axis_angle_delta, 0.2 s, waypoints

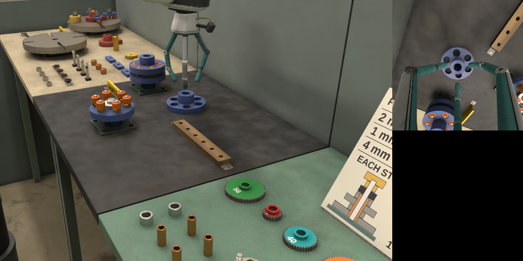R 636 -85 85, 0 0 -100, -96 29 0, 64, tips 0 -38 200, 33 19 199, -33 19 199. Base. Camera -225 -972 524, 64 63 -44, 70 -71 1

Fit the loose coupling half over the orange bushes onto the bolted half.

position: -0.1 0.1 -2.7; gripper: 6.4; thumb: 0.0 0.0 0.0; index: 0.0 0.0 0.0; middle: 0.0 0.0 0.0
